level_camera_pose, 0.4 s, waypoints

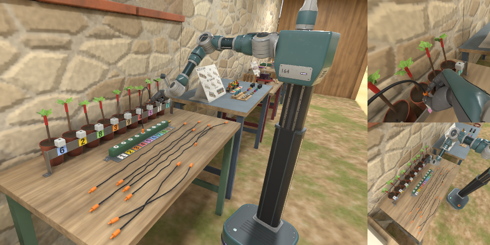R -183 399 1341, -78 63 -1, -1 0 100, 0, tips 14 36 124, 16 58 125, 7 45 63, -10 42 56, -22 42 51. Base. Camera 558, 2 37 93, 100 -6 0
R454600585422563499499500600000t500500500i500500500m500500500r500500500l500500500 B500500500

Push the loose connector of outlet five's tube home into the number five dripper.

R454601585422563499499500600000t502517493i503483493m500499501r501499501l501499501 B499500500
